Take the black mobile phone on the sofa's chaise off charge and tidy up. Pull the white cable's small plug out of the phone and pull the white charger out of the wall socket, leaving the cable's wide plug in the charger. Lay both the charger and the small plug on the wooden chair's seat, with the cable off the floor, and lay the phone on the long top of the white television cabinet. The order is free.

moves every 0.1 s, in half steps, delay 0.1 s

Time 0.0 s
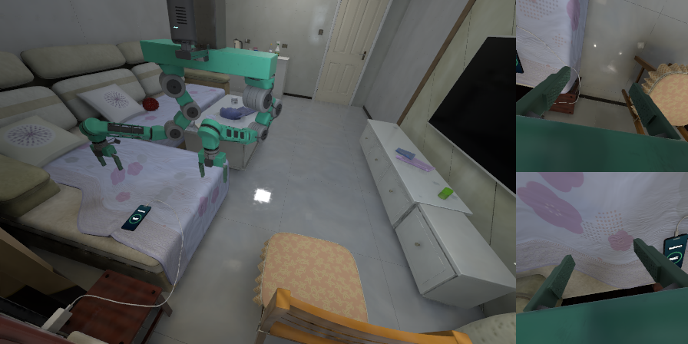C538 R298682464500600500597500476104e379637509 L456649418500600500597500476104e506620491

hold
B501500498
B502501491
B505503482
B507504473
B510504465
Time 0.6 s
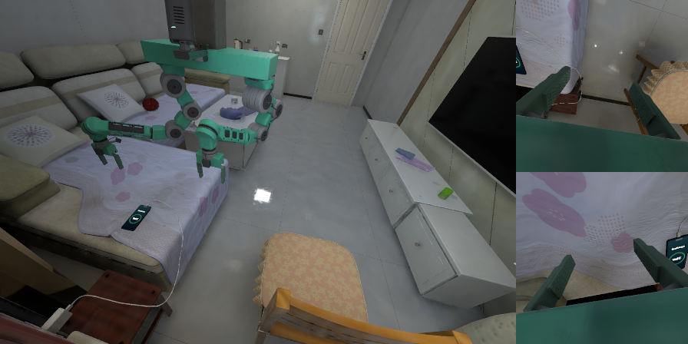C538 R297682469500600500596500472104e380637510 L454649416500600500596500472104e506620488

B512505457
B514506450
B516507443
B517508437
B519509431
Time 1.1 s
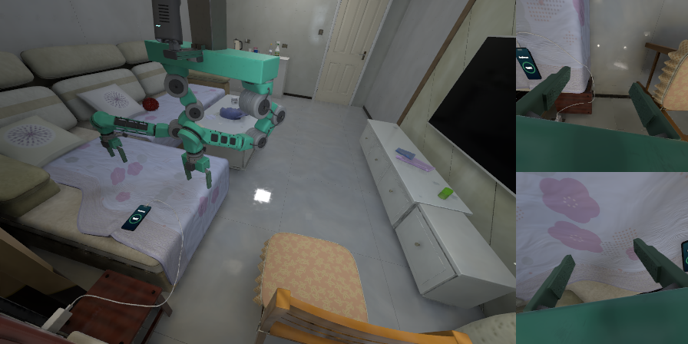C538 R295682489500600500589500455104e383637513 L439649408500600500589500455104e504620470

B520509428
B521509424
B522509421
B522509420
B522509420
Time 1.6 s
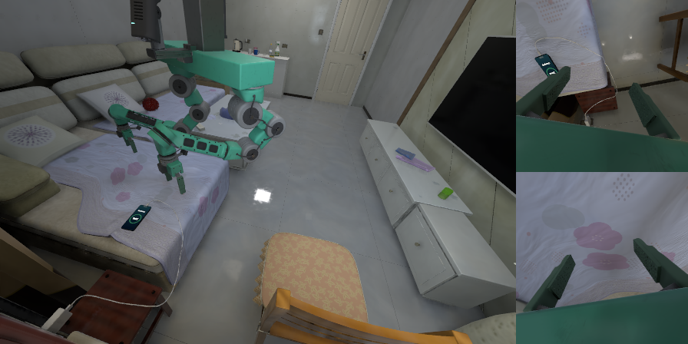C538 R299682520500600500573500431104e391637518 L414649401500600500573500431104e495619443

B522509420
B522509421
B522509423
B521509426
B519509432
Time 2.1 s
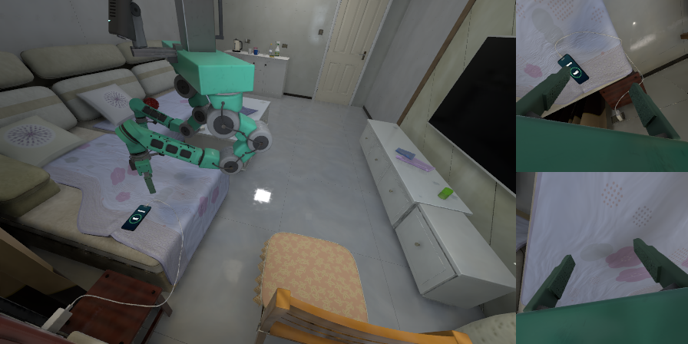C538 R313682550500600500549500413104e400637520 L387649402500600500549500413104e476619417

B517508438
B516507442
B514506448
B512505456
B510504464
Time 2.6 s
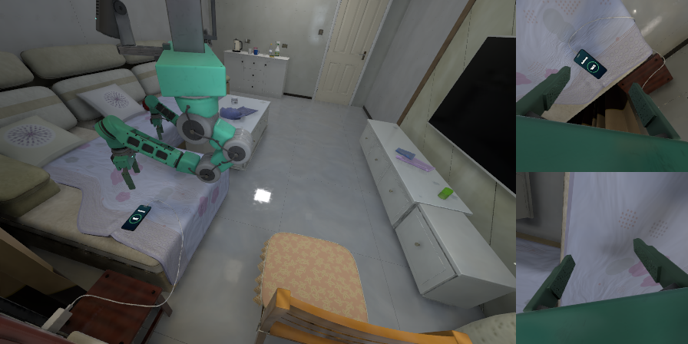C538 R328682568500600500528500404104e407637520 L368649408500600500528500404104e457619402

B507504472
B505503480
B503502489
hold
hold
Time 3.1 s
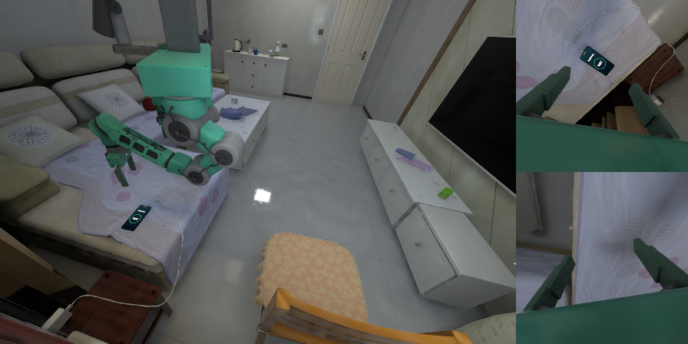C538 R335682574500600500520500402104e410637520 L361649411500600500520500402104e449620397

hold
hold
hold
R500502487500496500488 L497504492499498502460
R504504469500492500500 L495512482496494503460
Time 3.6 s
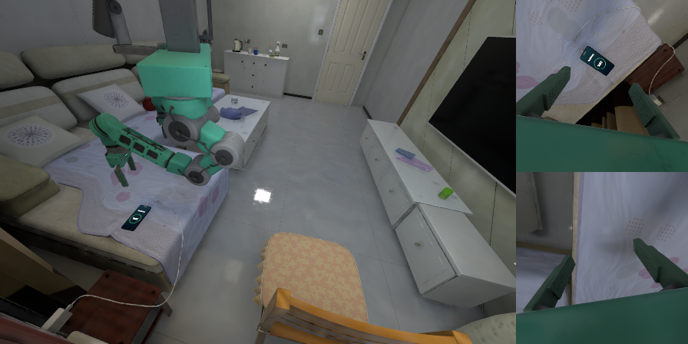C538 R335682574500600500521500402104e410637520 L361649411500600500520500402104e449620397

R508508439500486500500 L492524462496488504460
R510512413500480500500 L487534445495484506500
R510514394500476500500 L482542429491480509500
R511514387498474499500 L479548420488476510500
R514514386498472499500 L479550416488474512460
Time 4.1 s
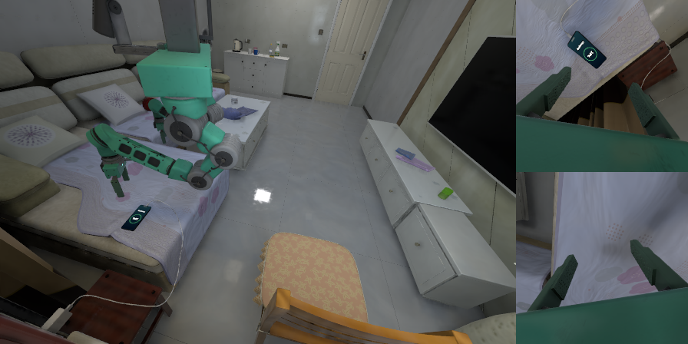C538 R337684554500600501536501407092e419637513 L358657398495600494533496406098e450626398

R512514385498472499500 L479552416489474513461
R513516384498474499500 L479550416489476513500
R512516381498474499500 L480552414488476512500
R513516384497472501500 L479550416488474512500
R513516384497472501500 L479550416490474511500
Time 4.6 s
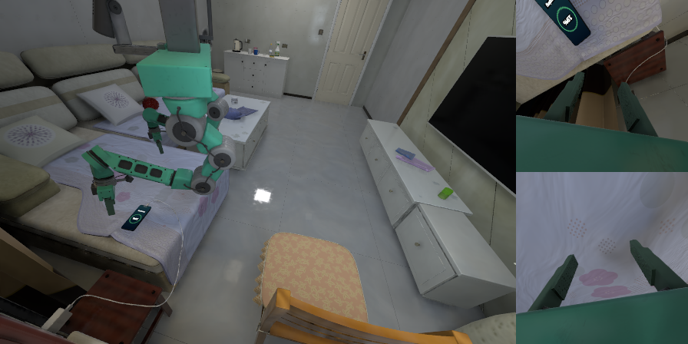C538 R340688524500600501557500418092e432636511 L353670376488598483554492416055e450635399

R513514384498472499500 L479550416490476511500
R512514381498472499500 L480552414488476512500
R510514385498472499500 L479550416488474512500
R511516383498472499500 L480552414488474512500
R511516383498474499500 L480550414489474513500
